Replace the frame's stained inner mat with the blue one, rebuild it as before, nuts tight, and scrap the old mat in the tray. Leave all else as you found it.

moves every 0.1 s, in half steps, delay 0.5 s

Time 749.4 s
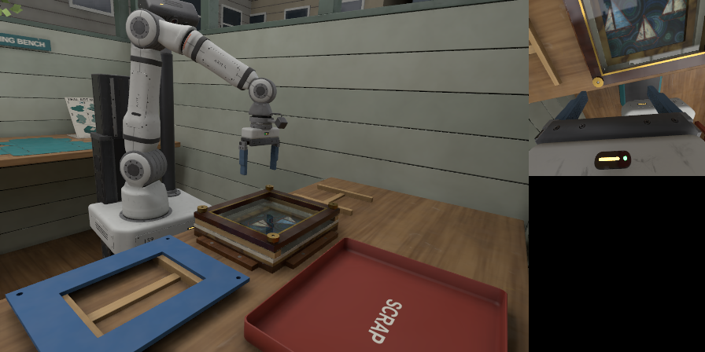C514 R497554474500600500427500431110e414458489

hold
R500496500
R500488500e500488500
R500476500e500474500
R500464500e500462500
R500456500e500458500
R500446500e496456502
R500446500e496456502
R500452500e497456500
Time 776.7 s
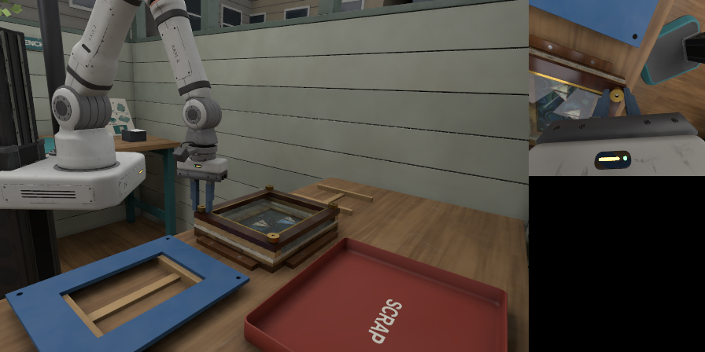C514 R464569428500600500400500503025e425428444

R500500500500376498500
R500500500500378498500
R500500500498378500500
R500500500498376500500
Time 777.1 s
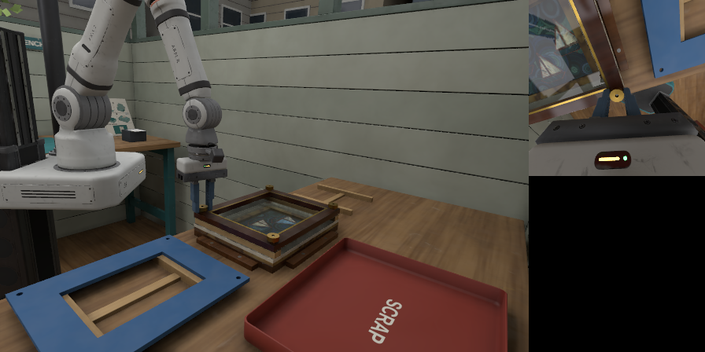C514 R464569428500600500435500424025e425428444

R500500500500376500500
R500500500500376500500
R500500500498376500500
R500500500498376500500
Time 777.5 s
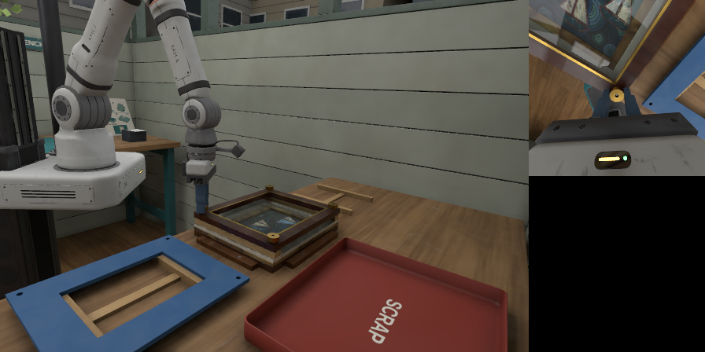C514 R464569428500600501507501400025e425428444

R500500500500376500500
R500500500500376500500
R500500500500376500500
R500500500500376500500
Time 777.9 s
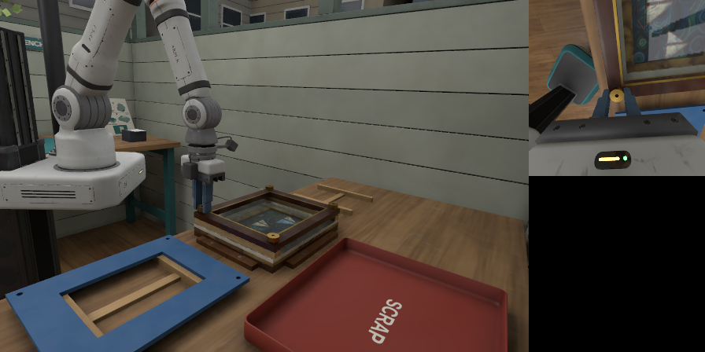C514 R464569428500600500582500443025e425428444

R500500500500386500500
R500500500498426500500
hold
R500500500500494500500
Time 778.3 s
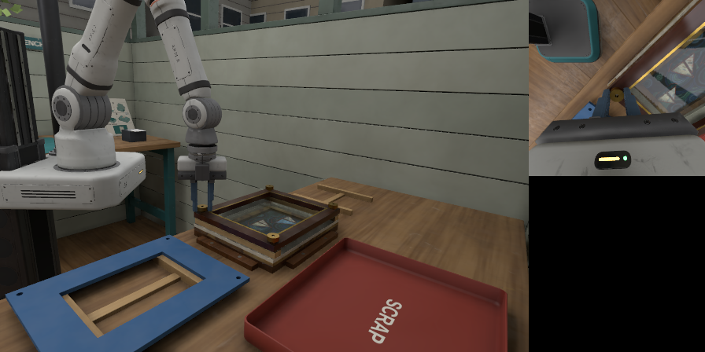C514 R464569428500600500592500540025e425428445

hold
hold
R500500500500550500510
R500500500500600500506
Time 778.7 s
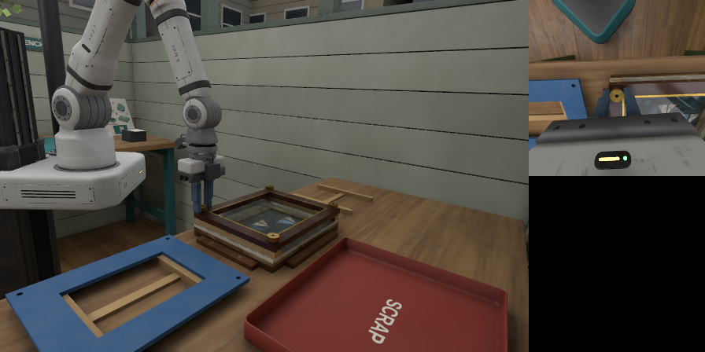C514 R464569428500600500557500582025e425427445

R500500500500622500500
R500500500500624500500
R500500500500624500500
R500500500500624500500
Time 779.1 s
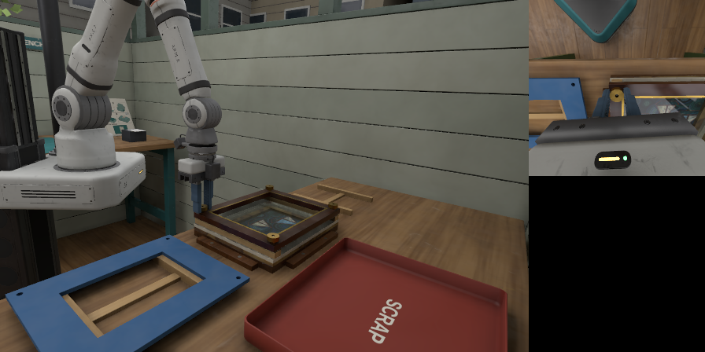C514 R464569428500600500559500580025e425427445

R500500500500624500500
R500500500500624498500
R500500502500624498500
R500500500502622500500
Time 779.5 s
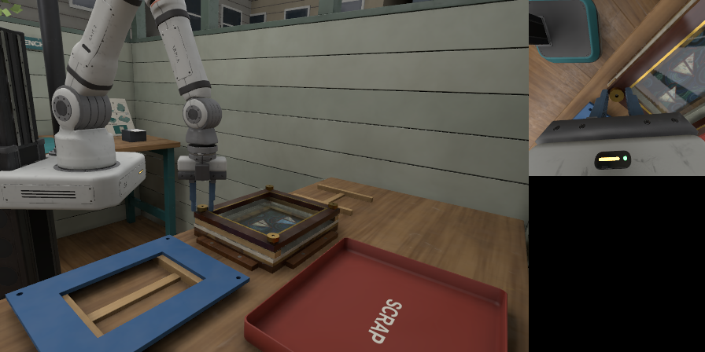C514 R464569428500600500600500506031e425428445

R500500500502622500500
R500500500500624500500
R498498500500624500500
R500498500500624500500
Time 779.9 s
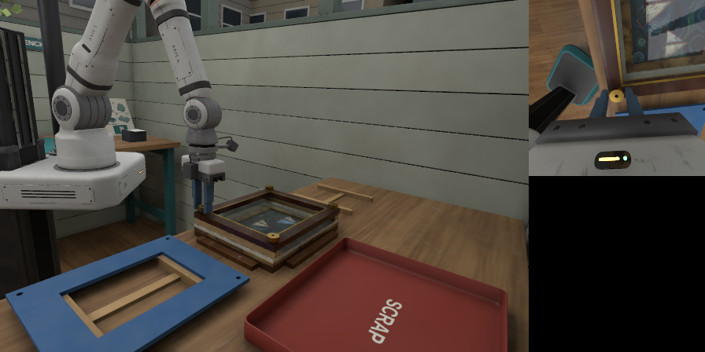C514 R464569429500600500558500419031e425428445

R500500500502624500500
R500500500502624500500
R500500500500624500500
R500500500500624500500
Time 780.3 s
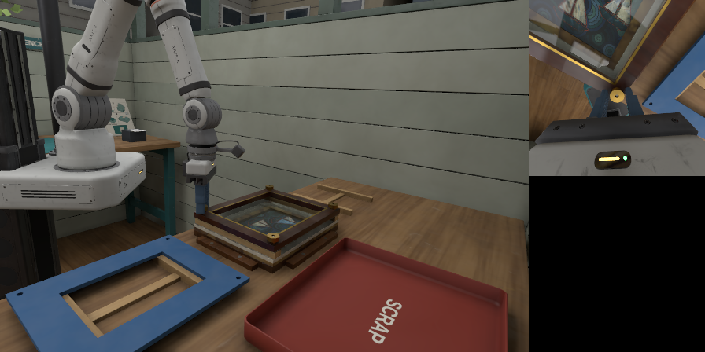C514 R464569429500600500484500401031e425428445

R500500500500622500500
R500500500500624500500
R500500500500624500500
R500500500500624498500
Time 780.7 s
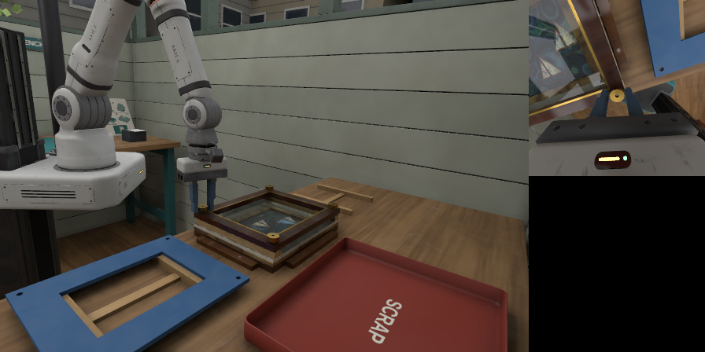C514 R464569428500600500408500461031e425428445

R500500500500622498500
R500500500500606500484
R500500500500524500500
R500500500500434500500
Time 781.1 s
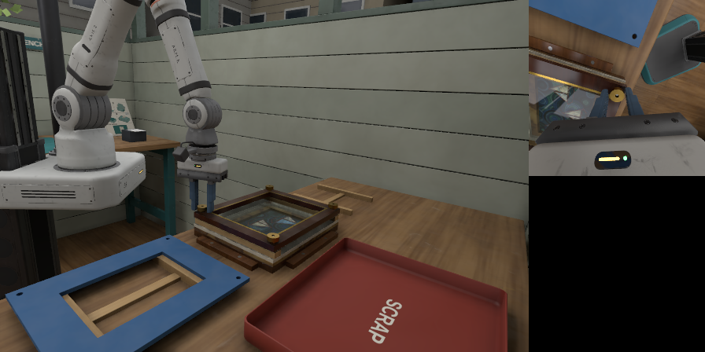C514 R464569429500600500412500548031e425428445

R498498500500386500500
R500498500500378500500
R500498500498376500500
R500498500498376500500
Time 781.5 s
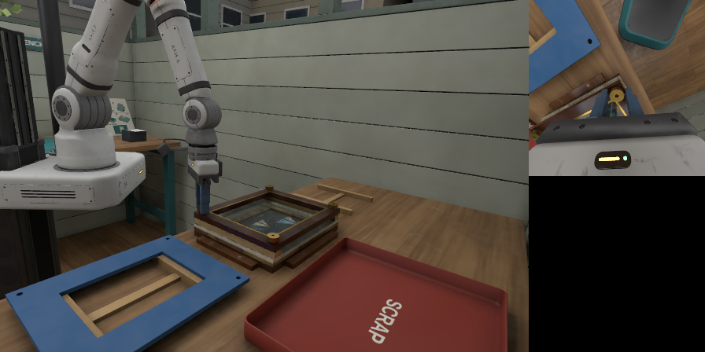C514 R464569428500600500460500592031e425428445

R500498500500376500500
R500498500500376500500
R500498500498376500500
R500498500500376500500
